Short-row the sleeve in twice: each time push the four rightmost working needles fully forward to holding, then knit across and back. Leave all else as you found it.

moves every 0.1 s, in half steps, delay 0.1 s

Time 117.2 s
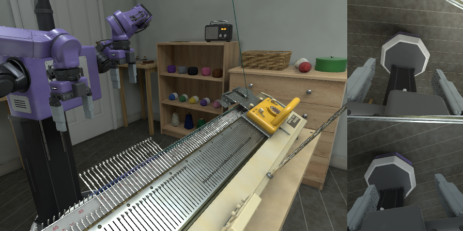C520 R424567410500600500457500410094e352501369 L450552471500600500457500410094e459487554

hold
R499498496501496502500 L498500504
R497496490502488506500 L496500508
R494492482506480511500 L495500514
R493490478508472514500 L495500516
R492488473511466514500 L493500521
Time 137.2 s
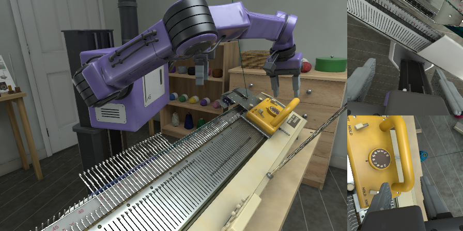C520 R585557430523595520580493440049e505503368 L524552475500600500471500404094e525494559

R402528409507496538468e457514422
R401530407507496538500e453516425
R401530407505496539500e452518431
R402530406508496539500e450520435
R401528405508496539500e449520441
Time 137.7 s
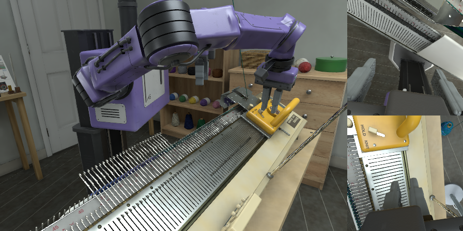C520 R563563409496597525580519443017e494506351 L524552475500600500471500404094e525494559

R401528405508496539500e447520445
R401528407505496539500e446520450
R402530409505496536500e443522453
R403536408504498532500e443524456
R406542411504498528500e436528456
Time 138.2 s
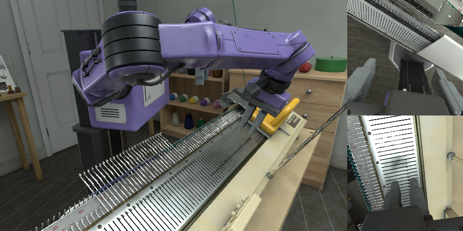C520 R540570388469590530573543446017e480511339 L524552475500600500471500404094e525494559

R411550414503498520500
R423554426
R438552439
R454546460
R466542479
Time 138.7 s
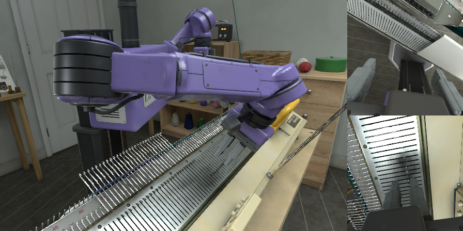C520 R524581372461587531569549447017e466519331 L524552475500600500471500404094e525494559

R475536494
R482530503
R489520506
hold
hold
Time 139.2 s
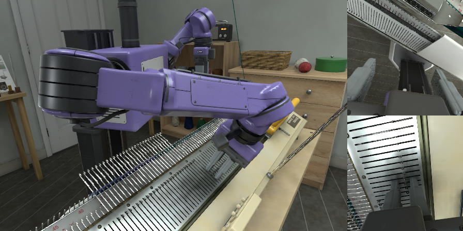C520 R520587372461587531569550447017e464521330 L524552475500600500471500404094e525494559

hold
R498498501
R495496504
R489492509
R481488515
R475482520
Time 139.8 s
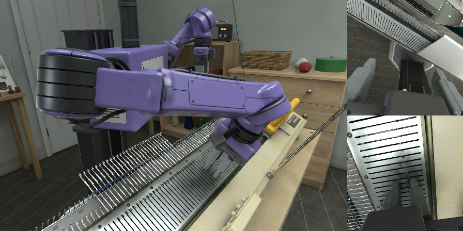C520 R519586373461587530569549447018e462521330 L525552475500600500471500404094e525494559

R468478524
R467476526
R468476524e479504496
R473480521
R479484516501500502500
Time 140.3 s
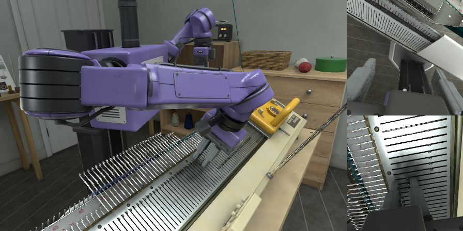C520 R512581379461587530569549447018e457521329 L524552475500600500471500404094e525494559

R486490511
R492494509
R496496505
hold
hold
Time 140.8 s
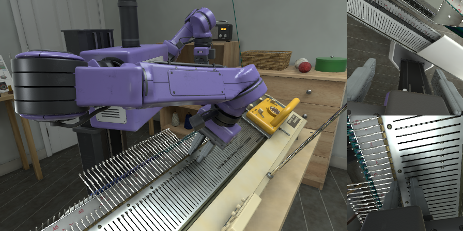C520 R510579380461587530569550447018e456521328 L525552475500600500471500404094e525494559

hold
R506486498
R518474494500500500500
R534468502499500496500
R548472516498500491500
R564476537498502484500
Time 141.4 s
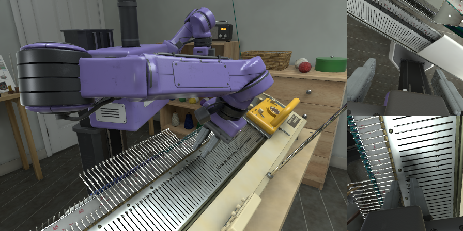C520 R515575380463588530570548447017e460518330 L524552475500600500471500404094e525493559

R579478553497502480532
R590476567496502475500e566474527
R597474574495502474500e573476532
R600474577495504471500
R602474576495504471500
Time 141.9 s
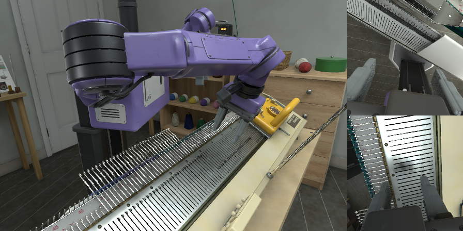C520 R535569395479594527576533444049e475511336 L524552475500600500471500404094e525494559

R602474576495502471500
R603472577495502471500
R603470577496502468500e564482554
R603470577496504468500e562486558
R602470576497502470500e561488562
